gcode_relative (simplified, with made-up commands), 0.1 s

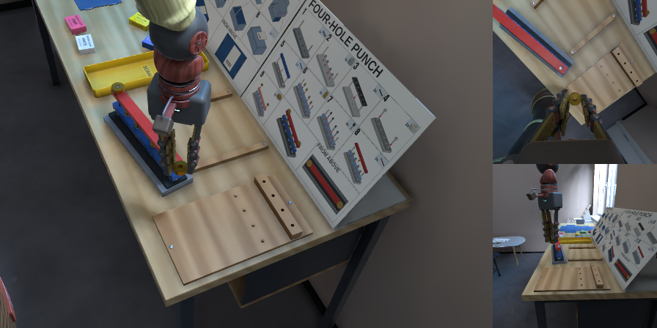R 532 147 154, 0 -1 -100, 75 -66 0, 25. Camera 264 -408 869, 39 52 -76, 85 -51 9

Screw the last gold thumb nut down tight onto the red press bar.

G91 G1 X4.8 Y19.9 Z-0.5 A0.0 B-0.4 C7.3 S17.2
